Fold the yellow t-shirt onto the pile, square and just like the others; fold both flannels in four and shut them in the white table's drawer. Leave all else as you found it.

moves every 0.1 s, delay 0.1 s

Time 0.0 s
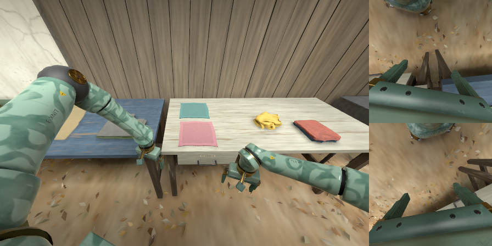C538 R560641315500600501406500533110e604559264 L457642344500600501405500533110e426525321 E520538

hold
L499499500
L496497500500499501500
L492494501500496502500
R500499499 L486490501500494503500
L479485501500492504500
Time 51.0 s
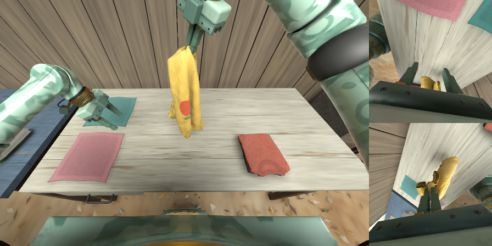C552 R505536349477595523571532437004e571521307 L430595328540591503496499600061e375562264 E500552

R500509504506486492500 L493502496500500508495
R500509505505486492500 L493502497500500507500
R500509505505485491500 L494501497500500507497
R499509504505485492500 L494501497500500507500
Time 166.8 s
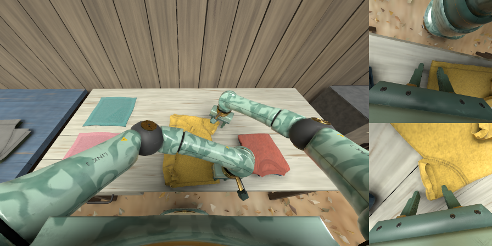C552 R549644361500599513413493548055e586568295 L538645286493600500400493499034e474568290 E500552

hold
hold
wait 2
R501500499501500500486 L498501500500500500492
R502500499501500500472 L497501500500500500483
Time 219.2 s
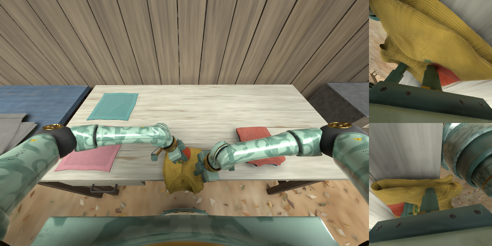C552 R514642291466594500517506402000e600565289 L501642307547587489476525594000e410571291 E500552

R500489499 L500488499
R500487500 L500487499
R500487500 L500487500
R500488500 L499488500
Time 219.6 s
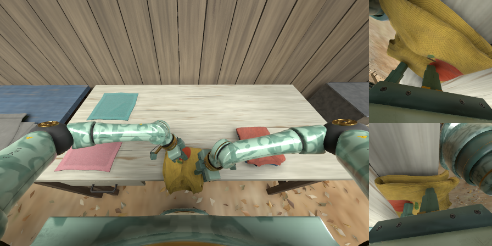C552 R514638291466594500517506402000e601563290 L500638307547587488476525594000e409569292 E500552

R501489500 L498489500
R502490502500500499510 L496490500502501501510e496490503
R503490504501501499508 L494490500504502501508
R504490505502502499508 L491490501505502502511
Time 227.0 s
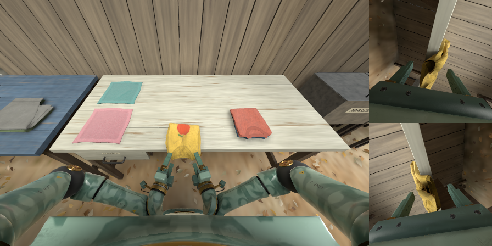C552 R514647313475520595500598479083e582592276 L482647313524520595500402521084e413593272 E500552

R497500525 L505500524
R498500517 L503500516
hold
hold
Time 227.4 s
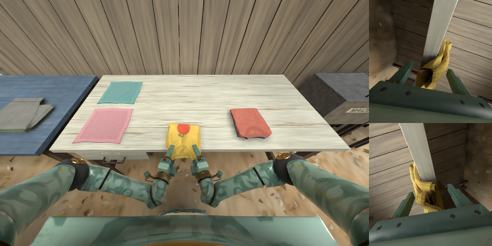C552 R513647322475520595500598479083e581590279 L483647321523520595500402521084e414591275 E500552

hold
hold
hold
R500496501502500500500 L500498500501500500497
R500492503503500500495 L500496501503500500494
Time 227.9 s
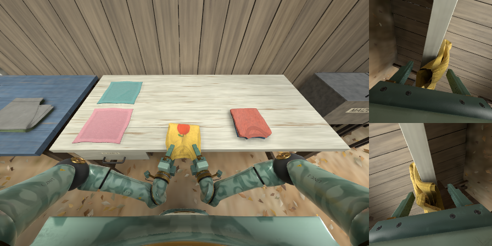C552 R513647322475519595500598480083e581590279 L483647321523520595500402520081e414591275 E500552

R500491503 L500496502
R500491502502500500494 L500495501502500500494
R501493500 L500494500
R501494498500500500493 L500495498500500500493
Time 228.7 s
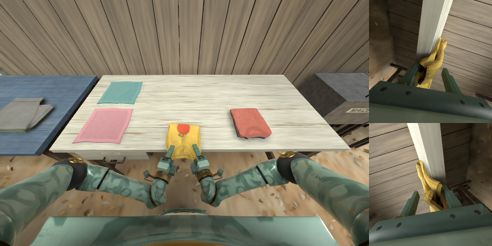C552 R513642321475517595500598482058e583589280 L483643320524517596500402518058e413591275 E500552

R499496496 L500496496
R500497498500500500497 L500496497501500500497
L500497499
R500498501 L500497501
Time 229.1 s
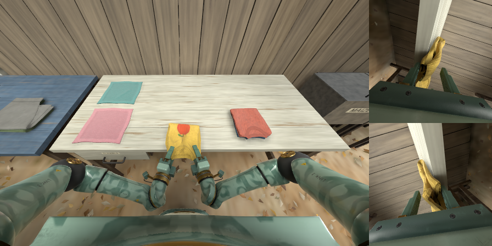C552 R513640320475517595500598482051e583588280 L483641319524517596500402517051e412591274 E500552

R500498502 L500498503
R500498503500500500497 L500498504500500500497
R500498504 L500499504e501497505
R500499505 L500499504
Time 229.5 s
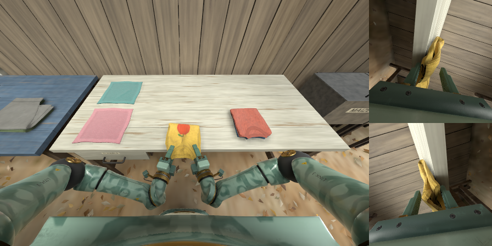C552 R513640321475517595500598482048e584588280 L483641320524517596500401517048e412590275 E500552

L500499503
R500499501
hold
hold
R500500500
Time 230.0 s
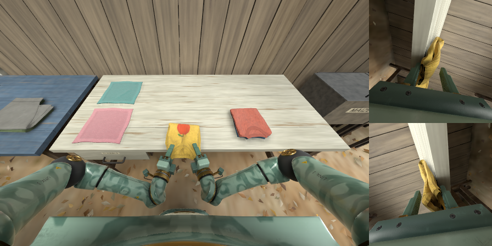C552 R513639322475517595500598482048e584587281 L483641321524517596500401517048e412589276 E500552

L500500500
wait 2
R500502499501500500488 L500502499500500500488
R500505498501500500476 L500504499500500500476
R500506498500500500500 L500506498
R500505499500500500490 L500506498500500500464
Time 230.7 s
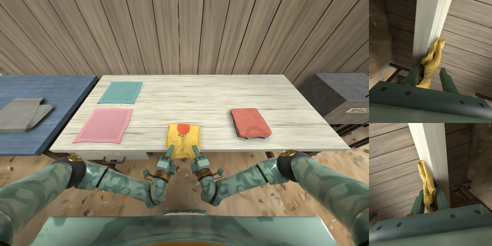C552 R513641322475517595500599483024e583588280 L483642321524517596500401517048e413590276 E500552

R500505499500500500490 L500506498
R500506498500500500493 L500506499499500500460
R500508498499500500493 L500506499499500500490
R500506499499500500495 L500505499500500500495
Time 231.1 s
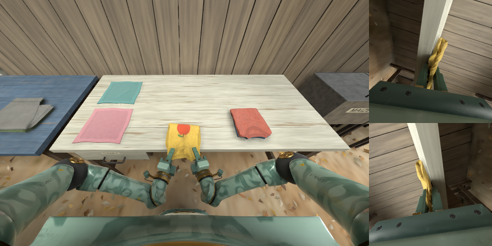C552 R513643321475516595500599483009e582590279 L483644320524517596500402518011e414591275 E500552

R500504499499500500495 L501503499500500500490
L500503499499500500495
R500503499499500500500 L500502499499500500494
hold
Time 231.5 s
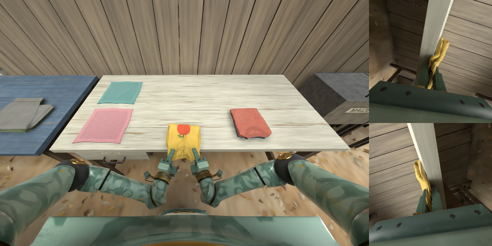C552 R513644322475516596500599484009e581590279 L483645320524516596499401517008e414592275 E500552

hold
hold
hold
R501494499497500500500 L499493499
R501484498e509490507 L499482498498500501500e490490506
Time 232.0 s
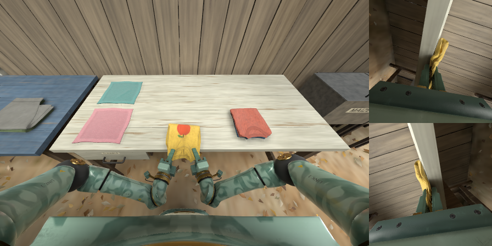C552 R513643321475517595500599483008e582590279 L483644320523517596499401517008e413591274 E500552

R501478499497500500500e510487509 L499474499497500500500e488487508
R500476499497500500500 L499473500497500500500e487487507
R501474501496500500500 L499473502496500500500e487486508
R501474504495500500500 L499473504495500500500e488485508
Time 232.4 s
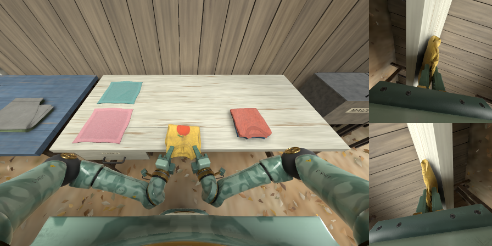C552 R513635321475521595500598478008e586586282 L483635320524521595500402522008e409587277 E500552

R501473507494500500500 L499473507494500500500e488483509
R500472509493500500500 L499472509494500500500e489482510
R501472511493500500500 L498472511493500500500e489481511
R501472512493500500500 L499472512493500500500e490480511
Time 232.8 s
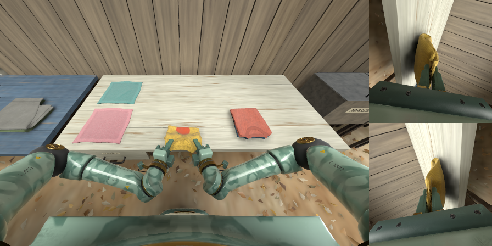C552 R513622325475531592500595468008e592576287 L483622323524531592500405532008e403578282 E500552

R501472514492500500500 L499472514493500500500e492479511
R500472515492500500500 L499472515493500500500e493478511
R500473516492500500500 L499473517492500501500e494477511
R501472518492500499500 L499473518493500501500e495476511
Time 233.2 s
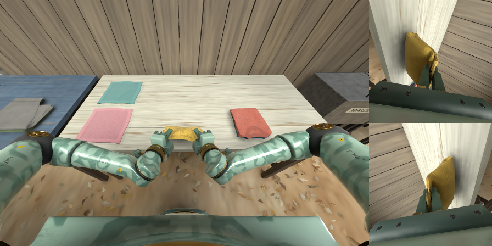C552 R513610331475541588500591458008e595566292 L483610330524541588500410543008e400569287 E500552

R501473518493500499500 L499473518493500500500e496475511
R500474517494500500500 L499474517494500500500e497475510
R500474516494500500500 L500474516495500500500
R500475514495500500500 L500475514495500501500
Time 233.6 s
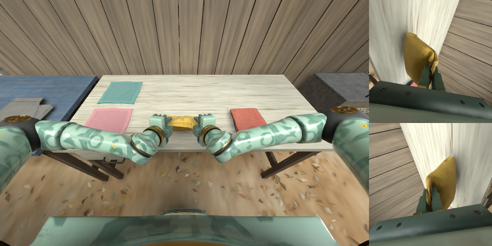C552 R514600338475548584500587450008e597557295 L482600337524548584500413550008e399561290 E500552

R501476512495500500500 L499476512495500501500
R501476511496500500500 L499477511496500500500
R500477510496500500500 L499478510497499500500
R500479509497500500500 L499479509497499500500
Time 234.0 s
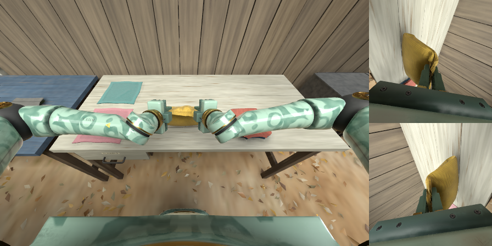C552 R514590343475554581500583445008e598548297 L482590342524554581500417556008e398552293 E500552

R500486506 L500486506
Re499492502
hold
hold
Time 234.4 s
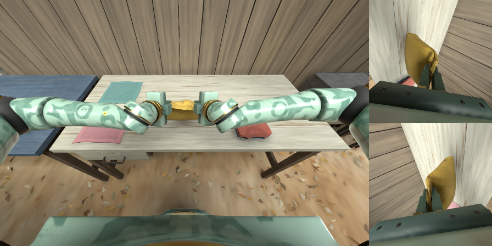C552 R513585345475555580500582443008e598542298 L483585344524556580499418557008e398548294 E500552

hold
hold
hold
hold
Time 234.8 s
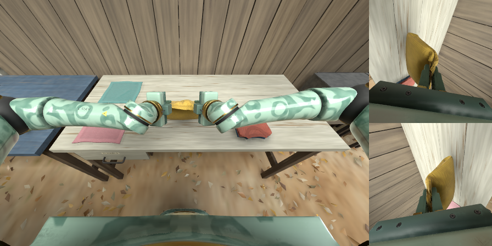C552 R513585345475555580500582443008e598542298 L483585344524555580499418557008e398548294 E500552

hold
hold
B500499500
B501494500
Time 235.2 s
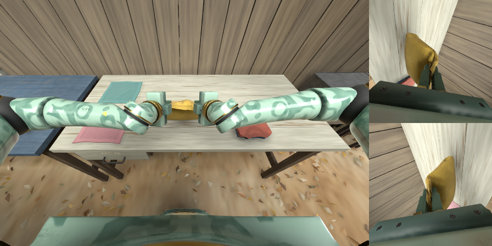C552 R513585345475555580500582443008e598542298 L483585344524555580499418557008e398548294 E500552

R501499499499500500500 B502486501
B503478502
R503500500 B505469502
B506461502
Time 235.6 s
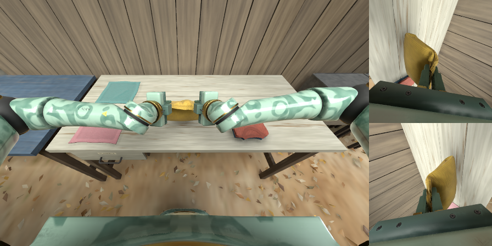C552 R514585345475555579500582443008e597542298 L483585344524555580499418557008e396548294 E500552

B507454503
B508448503
B509443503
B510439504
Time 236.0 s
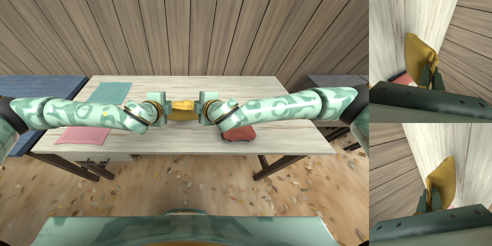C552 R514585345475555579500582443008e595542297 L483585344524555580499418557008e395548294 E500552

B510436504
B510433504
B510434504
B510434504
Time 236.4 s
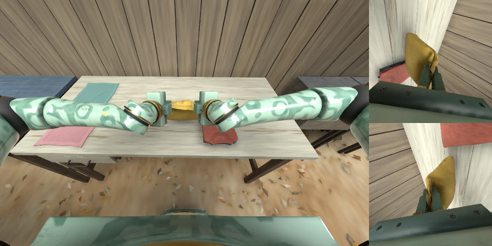C552 R513585345475555579500582443008e598542298 L482585344524555580499418557008e398548294 E500552

B510435504
B510438504
B509442503
B508447503
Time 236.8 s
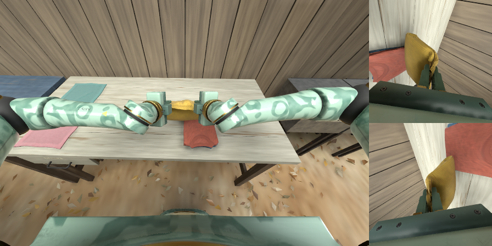C552 R513585345475555579500582443008e597542298 L482585344524555580499418557008e397548294 E500552

B507452503
B507460503
B505467502
B504475501
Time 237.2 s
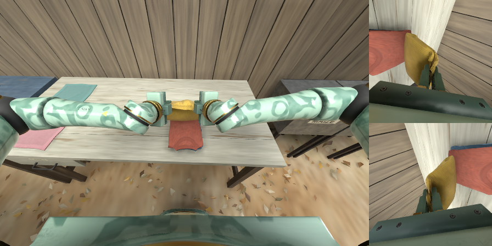C552 R513585345475555579500582443008e597542298 L482585344524555580499418557008e397548294 E500552

B502484501
B501493500
hold
hold
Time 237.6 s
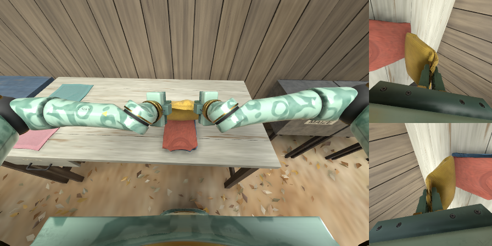C552 R513585345475555579500582443008e598542298 L483585344524555580499418557008e398548294 E500552

hold
hold
hold
hold
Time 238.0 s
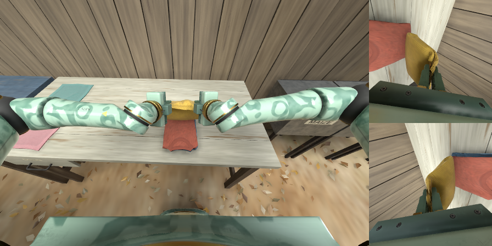C552 R513585345475555579500582443008e598542298 L482585344524555580499418557008e398548294 E500552

R500499499500500500500
hold
hold
R500500500
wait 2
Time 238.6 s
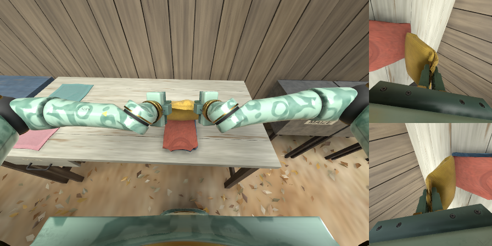C552 R513585345475555580500582443008e598542298 L483585344524555580499418557008e398548294 E500552

hold
hold
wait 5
R496501510 L496501510
R492503521 L492503521
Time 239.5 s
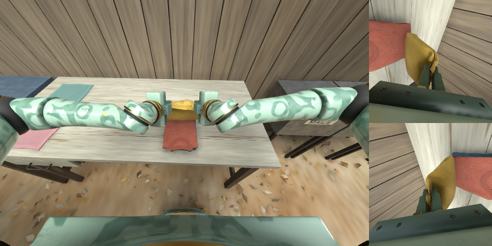C552 R513585347475555580500582443008e597542299 L482585346524555580499418557008e397548294 E500552

R490505524500499500500 L490506524500499500500
R491507522 L491507521
R495508516499499500500 L494509516500499501500
R497510512 L496510512
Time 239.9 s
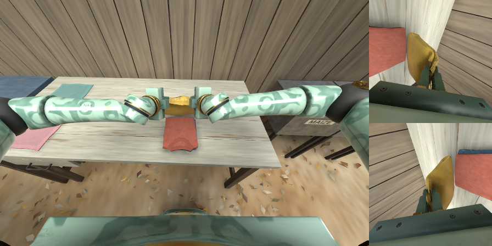C552 R510588356474555579500582443008e594543300 L479588354523555580499418557008e396548293 E500552

R498514509 L498514509
R499518506 L499517506
R500519503e496508500 L500519503
R500519501 L500519501
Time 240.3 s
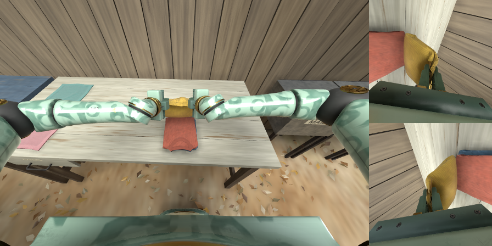C552 R509594360474556579501582443008e591546300 L478594358522555580499418557008e397550293 E500552

R500515497 L500515497
R500512492 L500512493
R501509487 L500509487
R501508483 L500508483e497505497
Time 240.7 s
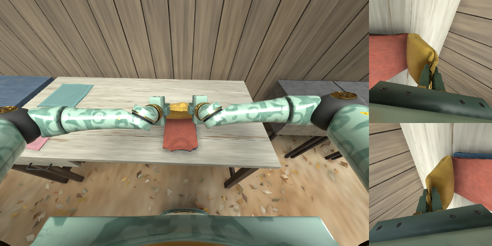C552 R509601358474556579501582443008e591550300 L478601356522555580499418557008e398555292 E500552

R501508481 L500507482
R501509482 L500508482
R500509484 L500509483
R500509486 L500509486500500499500
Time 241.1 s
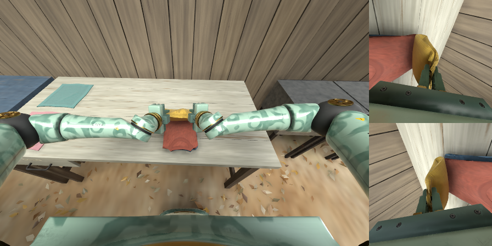C552 R509604350474556579501582443008e592554298 L478605348522556580499418557008e397557290 E500552

R500510486501500500500e500507497 L501510487501500499500
R501510487502500500500 L501510488
R501511488 L500510488502500500500
R501512489501500500500 L500511488
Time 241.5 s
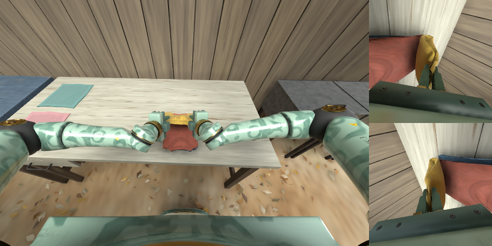C552 R509610344474554580501583445008e592559296 L478610343523554581499417555008e396563288 E500552

R500511489502500500500 L500512489502500500500
R500512489502500500500 L500512490502500500500
R500513490502500500500 L500512490502499500500
R500513491502500500500 L500513490502499500500e502509497
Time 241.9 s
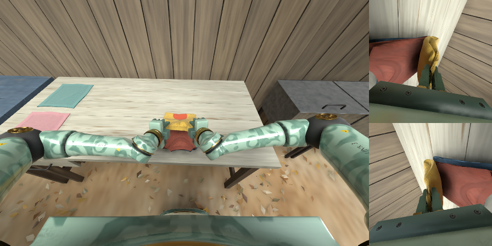C552 R509615340474551582501585447008e592565294 L478615338522551583499415553008e397568285 E500552

R501514491502500500500 L500514491502500500500
R501515491502500500500e497510496 L500514492502500500500
R500516491502500500500 L500516491502500500500
R500517491502500500500 L500518491502500500500
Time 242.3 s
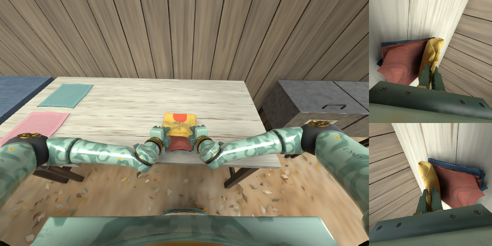C552 R509621336474548584501587450008e591569292 L478622335522548585499413550008e398572283 E500552

R500518492502500500500 L500520492502500500500
R500518493502500500500 L500520493502500500500
R500512496 L501513495
hold
